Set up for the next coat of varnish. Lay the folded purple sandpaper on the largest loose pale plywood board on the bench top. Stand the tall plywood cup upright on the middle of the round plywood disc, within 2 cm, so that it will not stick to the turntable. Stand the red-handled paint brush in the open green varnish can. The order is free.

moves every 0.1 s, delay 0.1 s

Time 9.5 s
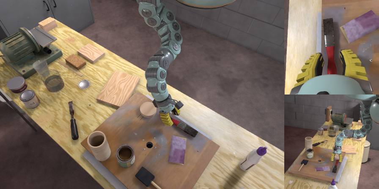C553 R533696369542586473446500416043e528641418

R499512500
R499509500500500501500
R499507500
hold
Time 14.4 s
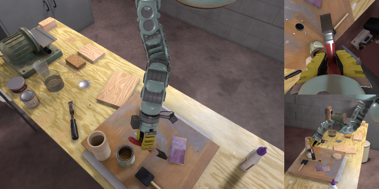C553 R500663324483586451538460416018e514630387

R474480496500487524500
R476483499500488524500e489505505
R480487502501489521500
R483490503501492518500
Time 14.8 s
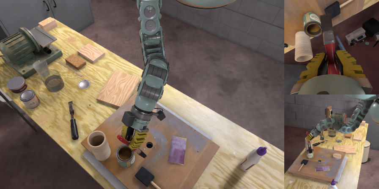C553 R489654322464576445565478427018e511631387

R487493502501494514500
R491495502501496510500
R495497502501498505500
hold
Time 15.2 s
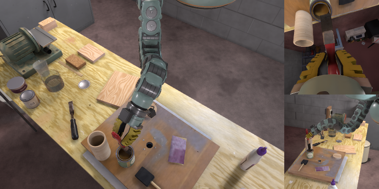C553 R483650323454568442575495434018e508632389

hold
hold
R499504500
R498509500
R497515500
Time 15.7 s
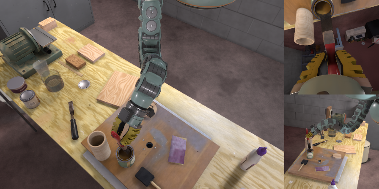C553 R482651323454567442575496434018e507633389

R497519500
R498525500
R498528500
R499526500
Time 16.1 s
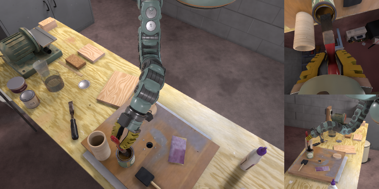C553 R481659323453567443575496434018e507636391

R499521500
R500515500
R500510499
R500506500
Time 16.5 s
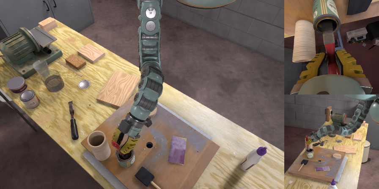C553 R481669323453567443575496434018e507640393

R500502500
hold
hold
hold
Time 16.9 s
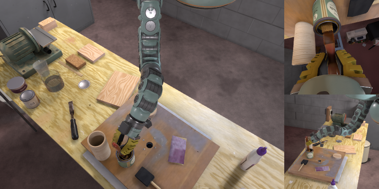C553 R481670323454567443575496434018e507640393

hold
R500502500
R500504500
R500504500
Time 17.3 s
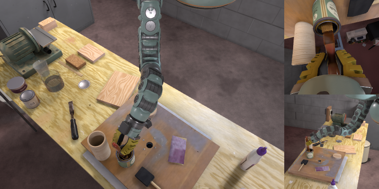C553 R481670323454567443575496434018e507640393

R500504500
R500504500
R500500500
hold
